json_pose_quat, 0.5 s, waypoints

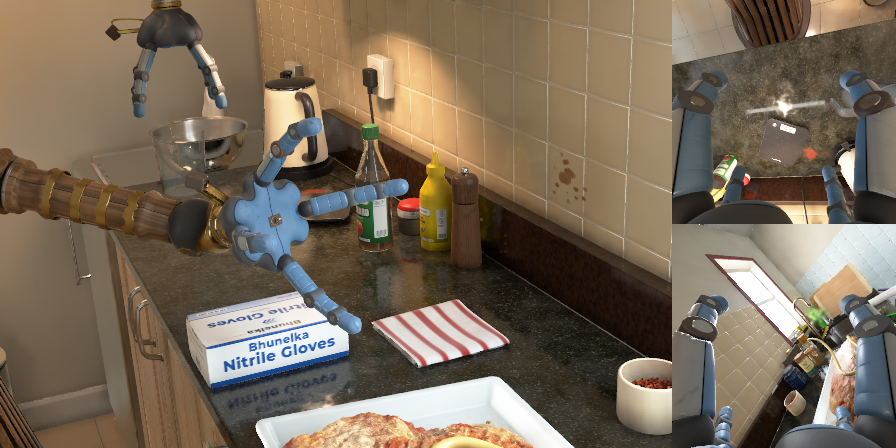R 429 -762 285, 40 -88 25, 10 -23 -97, 195, tips 0 -109 179, 109 0 179, 0 138 161, -138 0 161. L 443 112 263, -2 -9 -100, -58 81 -6, 195, tips 0 110 179, 110 0 179, 0 -110 179, -110 0 179. Camera 45 -1793 674, 33 88 -34, 93 -37 -6
{"right": {"position": [0.429, -0.762, 0.285], "rotation": [0.166, -0.129, 0.597, -0.774], "gripper": 0.195, "thumb": [0.000, -0.109, 0.179], "index": [0.109, 0.000, 0.179], "middle": [0.000, 0.138, 0.161], "ring": [-0.138, 0.000, 0.161]}, "left": {"position": [0.443, 0.112, 0.263], "rotation": [0.020, 0.306, -0.951, 0.039], "gripper": 0.195, "thumb": [0.000, 0.110, 0.179], "index": [0.110, 0.000, 0.179], "middle": [0.000, -0.110, 0.179], "ring": [-0.110, 0.000, 0.179]}}

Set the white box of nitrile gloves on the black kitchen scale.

{"right": {"position": [0.428, -0.701, 0.281], "rotation": [0.153, -0.407, 0.547, -0.716], "thumb": [0.000, -0.110, 0.179], "middle": [0.000, 0.139, 0.161], "ring": [-0.139, 0.000, 0.161]}, "left": {"position": [0.431, 0.132, 0.263], "rotation": [0.020, 0.306, -0.951, 0.038]}}
